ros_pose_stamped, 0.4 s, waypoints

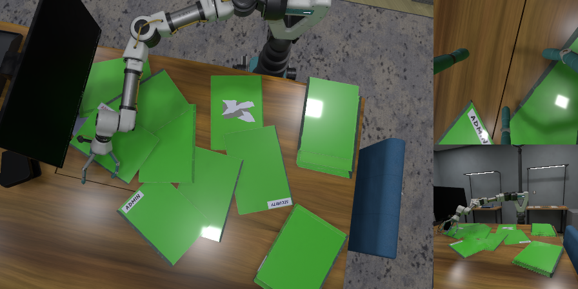R 702 -771 62, 57 -32 -76, -66 37 -65, 126, tips 0 -69 199, 60 35 200, -60 35 199. Base. Camera 884 -252 1418, -25 -1 -97, -8 100 1
pose: {position: {x: 0.7021, y: -0.7712, z: 0.0621}, orientation: {x: -0.474, y: 0.809, z: -0.299, w: 0.177}}
gripper: {position: 0.1256}
thumb: {thumb_x: 0.0000, thumb_y: -0.0693, thumb_z: 0.1995}
index: {index_x: 0.0598, index_y: 0.0347, index_z: 0.1995}
middle: {middle_x: -0.0597, middle_y: 0.0348, middle_z: 0.1992}
base: {forward: 0.0000, left: 0.0000, turn_left: 0.000}

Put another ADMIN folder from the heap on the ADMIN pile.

pose: {position: {x: 0.7050, y: -0.7728, z: 0.0374}, orientation: {x: -0.475, y: 0.808, z: -0.302, w: 0.176}}
gripper: {position: 0.1262}
thumb: {thumb_x: 0.0000, thumb_y: -0.0693, thumb_z: 0.1994}
index: {index_x: 0.0602, index_y: 0.0351, index_z: 0.1994}
middle: {middle_x: -0.0600, middle_y: 0.0349, middle_z: 0.1990}
base: {forward: 0.0000, left: 0.0001, turn_left: 0.000}
